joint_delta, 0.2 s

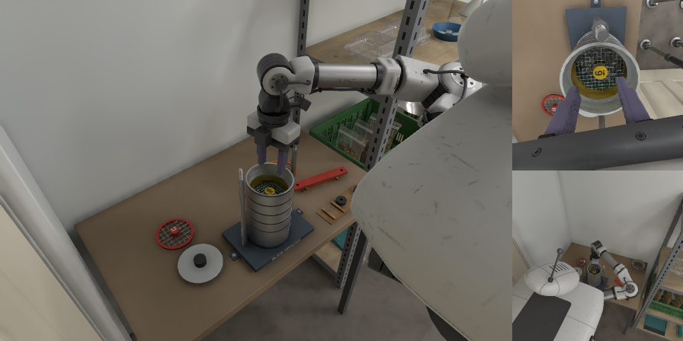R joints 70 105 -71 127 -64 94 -42, 589 -12 249, -2 4 -100, -98 -20 1, 46. Torso joints 676. Base. Camera 116 394 809, 58 -44 -68, -62 -79 -2

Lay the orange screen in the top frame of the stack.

R454514458418473493527500 B500500500
